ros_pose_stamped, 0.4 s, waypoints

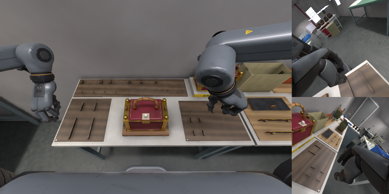R 336 -261 1029, 0 -1 -100, -8 -100 1, 32, tips 16 22 123, 26 71 125, 6 71 124, -13 41 67. L 352 370 971, 0 0 -100, 100 1 0, 32, tips 17 -23 123, 26 -71 125, 6 -71 125, -13 -41 66. Base. Head 0 55. Camera 122 0 1405, 57 0 -82, 0 -100 0
right_pose: {position: {x: 0.3356, y: -0.2605, z: 1.0289}, orientation: {x: 0.999, y: -0.040, z: -0.001, w: 0.003}}
right_gripper: {position: 0.0322}
right_thumb: {thumb_x: 0.0165, thumb_y: 0.0224, thumb_z: 0.1234}
right_index: {index_x: 0.0257, index_y: 0.0711, index_z: 0.1247}
right_middle: {middle_x: 0.0056, middle_y: 0.0712, middle_z: 0.1245}
right_ring: {ring_x: -0.0131, ring_y: 0.0405, ring_z: 0.0666}
left_pose: {position: {x: 0.3521, y: 0.3703, z: 0.9708}, orientation: {x: -0.703, y: -0.711, z: -0.002, w: 0.001}}
left_gripper: {position: 0.0316}
left_thumb: {thumb_x: 0.0167, thumb_y: -0.0229, thumb_z: 0.1232}
left_index: {index_x: 0.0257, index_y: -0.0709, index_z: 0.1247}
left_middle: {middle_x: 0.0056, middle_y: -0.0711, middle_z: 0.1246}
left_ring: {ring_x: -0.0131, ring_y: -0.0406, ring_z: 0.0661}
base: {forward: 0.0000, left: 0.0000, turn_left: 0.000}
head: {pan: -0.001, tilt: 0.960}

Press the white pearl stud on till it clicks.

finished: true
